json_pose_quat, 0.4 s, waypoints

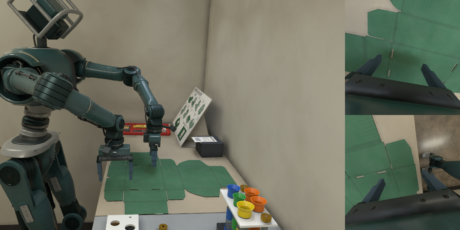R 382 -208 900, 4 0 -100, -98 -17 -4, 99. L 500 -16 903, -2 2 -100, 17 -98 -2, 107. Base. Camera 617 -1209 1403, -3 97 -24, 100 5 5
{"right": {"position": [0.382, -0.208, 0.900], "rotation": [0.012, -0.765, 0.644, -0.014], "gripper": 0.099}, "left": {"position": [0.500, -0.016, 0.903], "rotation": [0.008, -0.996, -0.087, 0.007], "gripper": 0.107}, "base": [0.000, 0.000, 0.000]}

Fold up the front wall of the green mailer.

{"right": {"position": [0.382, -0.206, 0.886], "rotation": [0.011, -0.768, 0.640, -0.014]}, "left": {"position": [0.500, -0.016, 0.888]}}
